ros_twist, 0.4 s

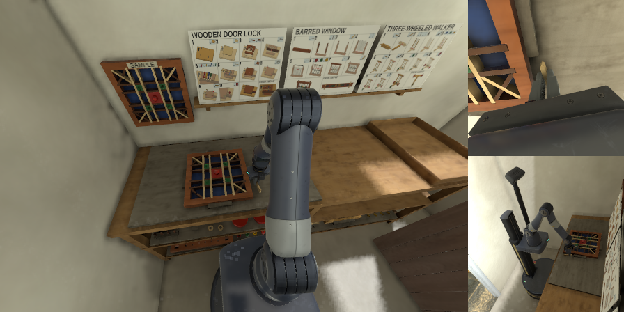R 455 -44 58, 2 0 -100, 17 -99 0, 7. Base. Head -8 48. Camera 20 142 769, 66 -10 -74, -15 -99 0

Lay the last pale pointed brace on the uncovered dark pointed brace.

twist: {linear: {x: -0.002, y: 0.163, z: 0.088}, angular: {x: -0.07, y: 0.06, z: -0.50}}
gripper: {position: 0.000}
cmd_vel: {linear: {x: 0.000, y: 0.000}, angular: {z: 0.000}}
head: {pan: 0.00, tilt: 0.00}
